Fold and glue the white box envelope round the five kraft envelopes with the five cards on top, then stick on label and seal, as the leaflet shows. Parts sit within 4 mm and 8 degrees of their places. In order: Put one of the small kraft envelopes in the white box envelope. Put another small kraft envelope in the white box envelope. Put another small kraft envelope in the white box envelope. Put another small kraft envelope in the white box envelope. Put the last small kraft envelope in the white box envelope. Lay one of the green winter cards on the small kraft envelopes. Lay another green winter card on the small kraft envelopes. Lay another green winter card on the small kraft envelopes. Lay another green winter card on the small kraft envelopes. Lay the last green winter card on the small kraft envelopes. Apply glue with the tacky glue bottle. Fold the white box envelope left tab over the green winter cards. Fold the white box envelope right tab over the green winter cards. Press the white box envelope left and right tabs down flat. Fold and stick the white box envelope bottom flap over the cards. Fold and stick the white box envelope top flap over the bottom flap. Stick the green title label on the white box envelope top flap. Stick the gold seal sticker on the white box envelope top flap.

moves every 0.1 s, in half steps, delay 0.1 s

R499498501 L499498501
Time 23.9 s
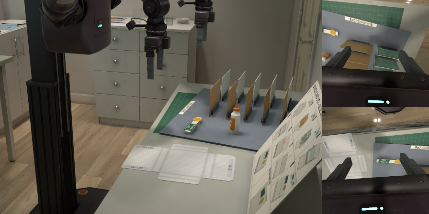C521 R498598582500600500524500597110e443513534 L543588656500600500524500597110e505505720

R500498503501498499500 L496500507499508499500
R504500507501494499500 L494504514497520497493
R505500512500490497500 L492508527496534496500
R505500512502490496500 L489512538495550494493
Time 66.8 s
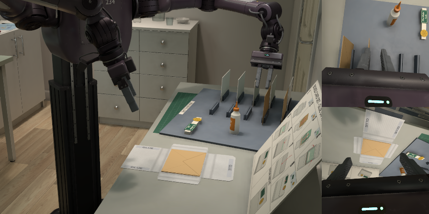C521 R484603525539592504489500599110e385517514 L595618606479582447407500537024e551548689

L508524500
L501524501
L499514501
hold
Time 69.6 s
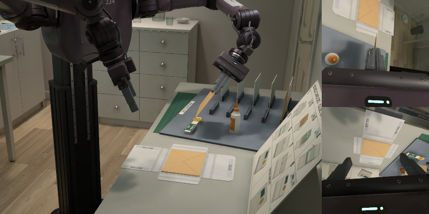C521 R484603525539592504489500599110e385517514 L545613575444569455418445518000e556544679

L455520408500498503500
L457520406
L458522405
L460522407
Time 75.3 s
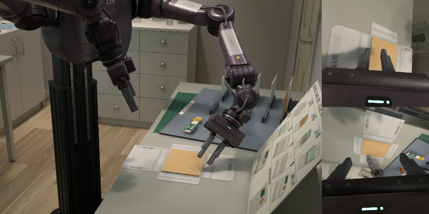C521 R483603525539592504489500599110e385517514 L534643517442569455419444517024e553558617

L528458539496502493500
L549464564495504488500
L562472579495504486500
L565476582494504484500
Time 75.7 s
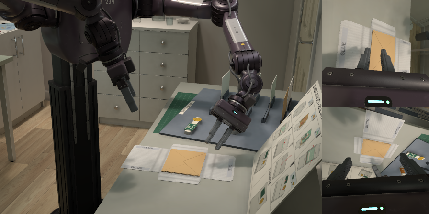C521 R483603525539592504489500599110e385517514 L541635527446571454416449520024e558552626

L563478583494504484500
L562478582495504486500
L564478580495504486500
L565476582494504484500
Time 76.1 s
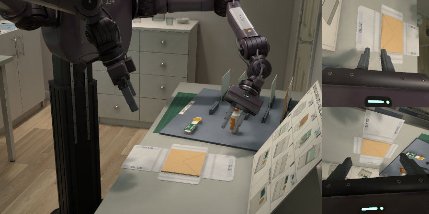C521 R484603525539592504489500599110e385517514 L556631545454575452411461525024e561545643

L563476583495506483500
L563478583496506484500
L565478582496504484500e492502556
L565478582496504484500e491506555
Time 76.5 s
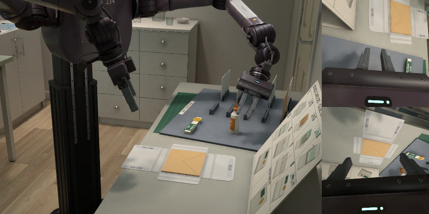C521 R484603526539592504489500599110e385517514 L571626563461578450408473529024e561541659

L562476582496506484500
L564474580496506484500
L565476582496504484500
L564476580496504484500
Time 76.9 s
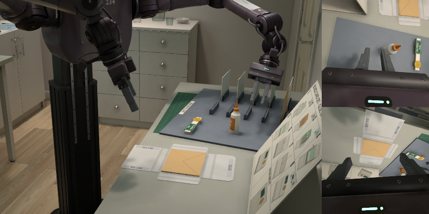C521 R484603526539592504489500599110e385517514 L585621581469580449407485533024e558542672

L562478579498504483500
L558478574499506484500
L546482561499504487500
L532486544499502490500
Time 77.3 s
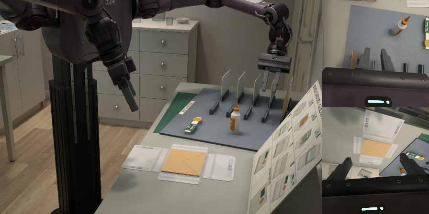C521 R484603526539592504489500599110e385517514 L599617598477582448407497537024e555543680

L515492522
L503494506
hold
hold
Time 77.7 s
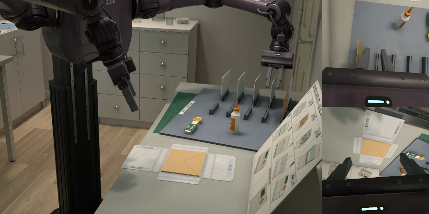C521 R484603526539592504489500599110e385518514 L602615602479582447407500537024e554543682

hold
hold
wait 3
L511500498
L526504495
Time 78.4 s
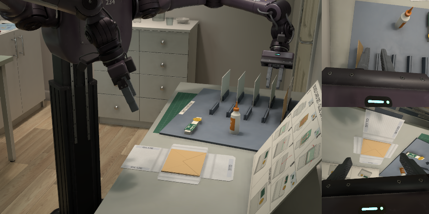C521 R484603526539592504489500599110e385517514 L602615602479583448407500537024e554543681

L539510491
L544514492
L536516494
L521522497
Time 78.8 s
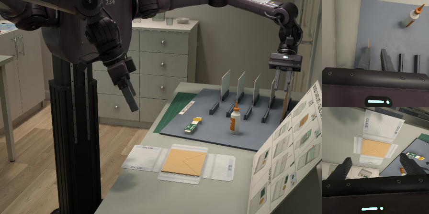C521 R484603525539592504489500599110e385517514 L610618600479583448407500537024e558541672

L508526500
L501524501
L499512501
hold
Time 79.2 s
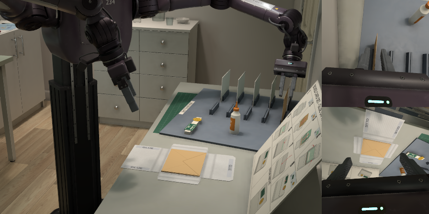C521 R484603526539592504489500599110e385517514 L614624600479583448407500537024e559542667

hold
L496498501500500500476
hold
hold
hold
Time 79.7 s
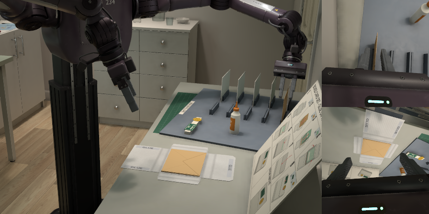C521 R484603525539592504489500599110e385517514 L614624600479582448407500537017e559542667

hold
hold
L496494501
L496476501
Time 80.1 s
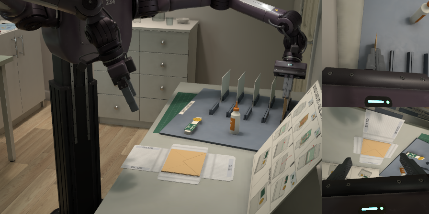C521 R484603525539592504489500599110e385517514 L614624600479582448407500537000e559542667

L493458498
L482452487
L467460470
L447476449
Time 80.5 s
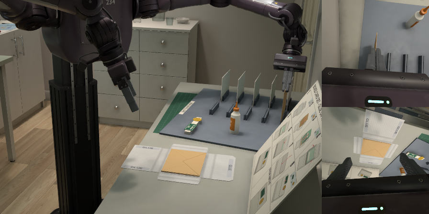C521 R484603526539592504489500599110e384518514 L612616598479582447407500537000e559540669

L430490434
L425496428
L423498426
L425498428
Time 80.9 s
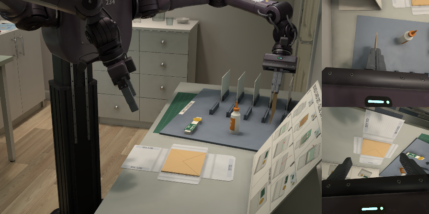C521 R484603525539592504489500599110e385517514 L598615583479583448407500537000e558541672

L423498426500500503500
L423498426500498506500
L423498426500498508500
L422498428501498510500
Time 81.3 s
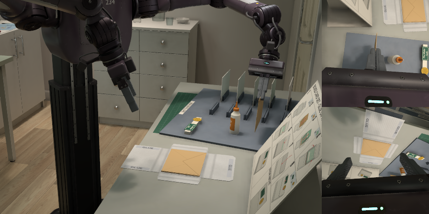C521 R484603525539592504489500599110e385517514 L582615567477582448407497536000e559541669

L421496426502496511500
L423496426502496511500e508494441
L422498428501496513500e505494438
L422496428501494516500
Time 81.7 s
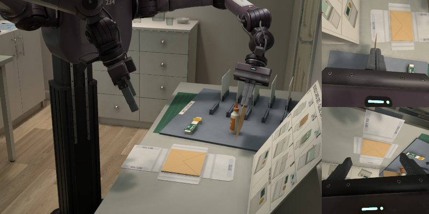C521 R484603525539592504489500599110e385517514 L565615550471581449407488534000e561541658

L421500429505494520500
L420502432506494524500
L417506435506492527500
L413512439508492526500
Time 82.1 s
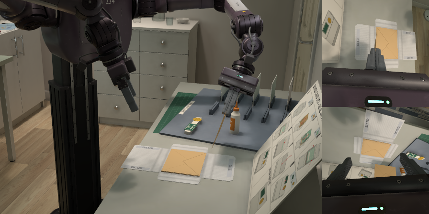C521 R484603525539592504489500599110e385517514 L548615534461577450408472528000e561542645

L411520446509492527500
L414528457509492527500
L419536469509494524500
L433532478508496520500
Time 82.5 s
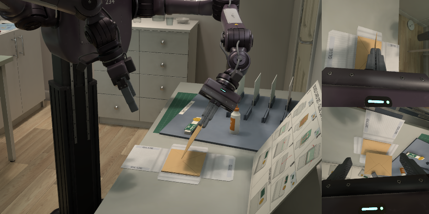C521 R483603525539592504489500599110e385517514 L529621523448571453415451520000e559549632

L452524487505496514500
L475512496
hold
hold
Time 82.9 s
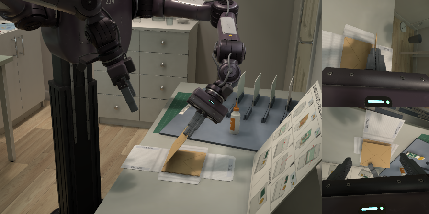C521 R483603525539592504489500599110e385517514 L520626520443568454419444517000e558554626

L499498501500500500500
L499500501
L499506501
L500512503
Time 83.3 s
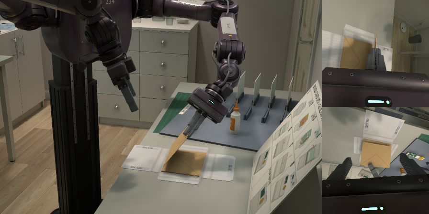C521 R483603525539592504489500599110e385517514 L521626520443568454419444517000e558555626

L500514503
L500512503500500500524
hold
L497502503
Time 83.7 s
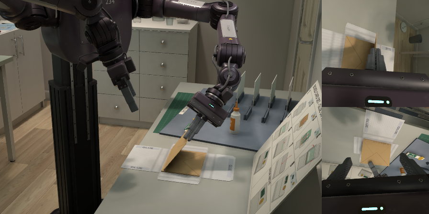C521 R483603525539592504489500599110e385517514 L521629520443568454419444517000e557556626

hold
hold
hold
hold
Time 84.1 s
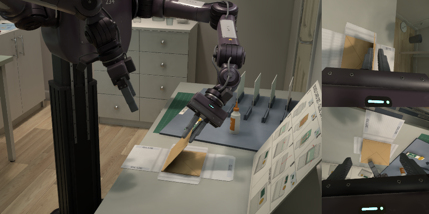C521 R483603525539592504489500599110e385517514 L521629520443568454419444517018e557556626

hold
L501500501
L513508499
L526520495
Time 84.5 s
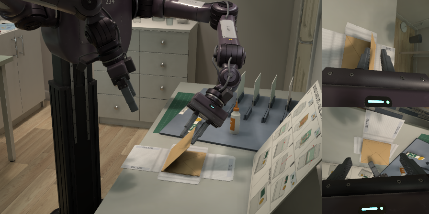C521 R483603525539592504489500599110e385517514 L521629520443568454419444517024e557556626

L533528494
L531532493
L526534495
L521536499
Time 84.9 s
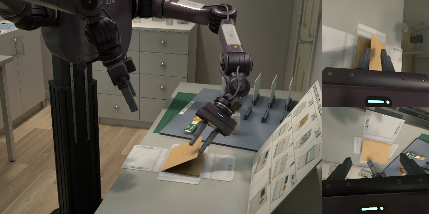C521 R483603525539592504489500599110e385517514 L528636518443568455419443517024e556558623

L513532499
L510528499
L506526500
L501524501
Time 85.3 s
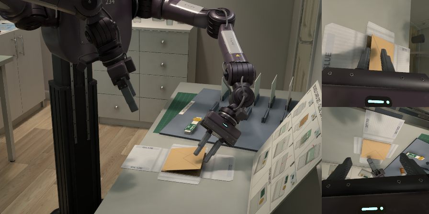C521 R483603525539592504489500599110e385517514 L531643518443568455419443517024e554561620

L497514503
L493504504
L493498504
hold
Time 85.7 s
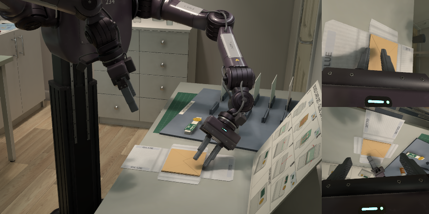C521 R483603525539592504489500599110e385517514 L531646518443568454419443517024e553563619

L506496500
L511494498
L511488498
L508484500
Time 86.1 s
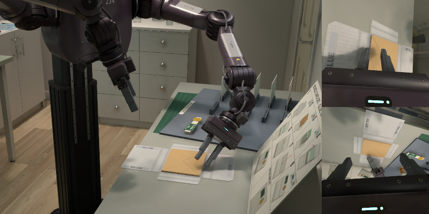C521 R483603525539592504489500599110e385517514 L532645518443568454419443517024e553563618

L506486503
hold
L499498501
hold
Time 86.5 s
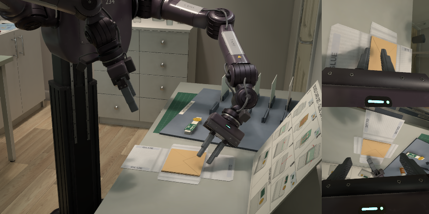C521 R483603525539592504489500599110e385517514 L533644518443568454419444517024e553562619

L499496501
L498476507
L499456520499500499500
L498454554497502494500
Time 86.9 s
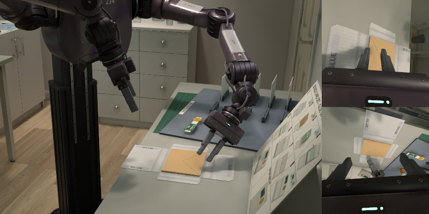C521 R483603525539592504489500599110e385517514 L533640518443568454419444517024e554561619

L498462586496502490500e534466586
L499468605495502488500
L499472610495504488500
L500474609495504488500
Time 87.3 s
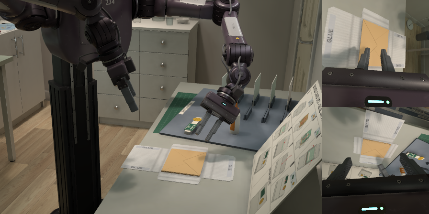C521 R483603526539592504489500599110e384517514 L533632537448571453415451519024e561554638

L502476608496504490500
L505478608496504490500
L507480608496504490500
L510482611498504489500
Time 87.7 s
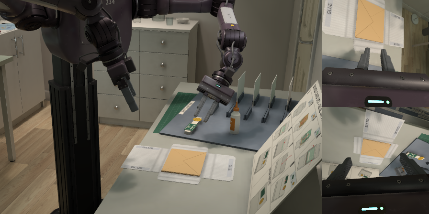C521 R484603525539592504489500599110e385517514 L534627560453573451412459523024e560550663

L516484611496504487500
L519486611496506487500
L520488610498506489500
L522488608498504489500
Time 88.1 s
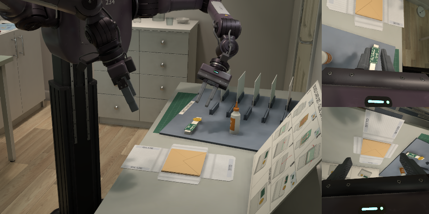C521 R484603526539592504489500599110e385517514 L538624584459576450409469527024e551549688

L524488608498504489500
L524490608498504489500e425510572
L524490608498504489500
L524488608498506489500
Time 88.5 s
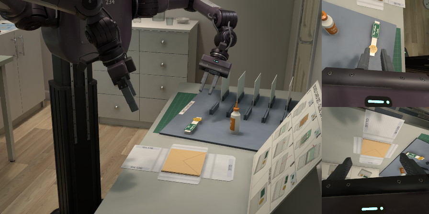C521 R484603526539592504489500599110e385517514 L543622608465578449407478530024e535551707

L526490610499506487500
L526490610499504487500
L526488610498504489500
L524488611498504489500e441452522
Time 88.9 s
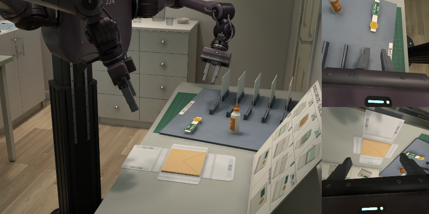C521 R484603526539592504489500599110e385517514 L548619632471580448407487533024e518549718

L526488610499504487500e451438512
L523488607500504489500e460444507
L522488600499504490500e470444500
L518490581499504490500e480452496
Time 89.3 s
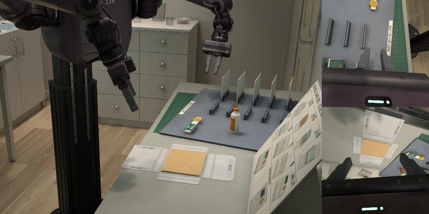C521 R484603526539592504489500599110e385517514 L554617655476582448407496536024e505538722

L512492560499502493500
L505496531
hold
L499500501
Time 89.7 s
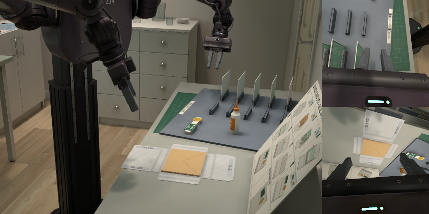C521 R484603526539592504489500599110e385517514 L556616666479582447407500537024e502531721

hold
L500500500
L511502498
L527506494
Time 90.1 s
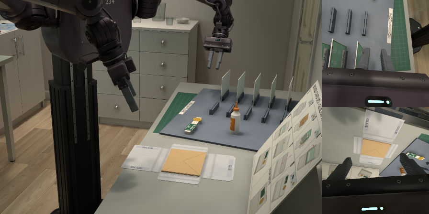C521 R484603526539592504489500599110e385517514 L557616666479582447407500537024e502531721

L541510492
L547512492
L540518493
L526522495
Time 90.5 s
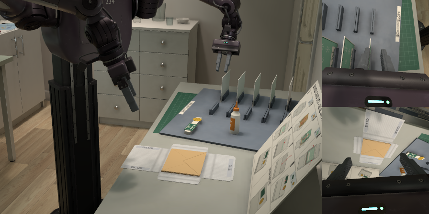C521 R484603525539592504489500599110e385517514 L567619664478582447407499537024e511533719

L510524499
L500524500
L497514500500500497500
L499504501
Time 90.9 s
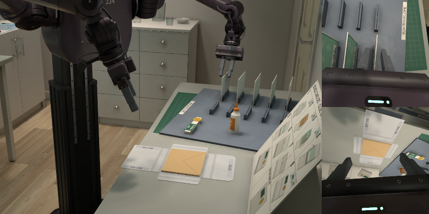C521 R484603526539592504489500599110e385517514 L569625664478582447407500537024e516534718

hold
L497498500500500500476
hold
hold
hold
